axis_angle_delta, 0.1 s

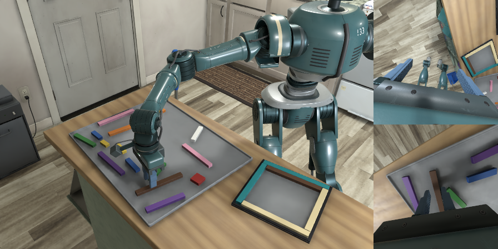R 383 -662 907, 0 0 -100, -92 -38 0, 27. L 497 79 1182, 0 0 -100, 0 -100 0, 110. Base. Camera 1068 -653 1602, -80 12 -59, 14 99 0

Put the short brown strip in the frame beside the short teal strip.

right position: -0.2 0.0 -1.2; rotation: 0.00 -0.01 -1.00 0.5
base: 0.0 0.0 0.0
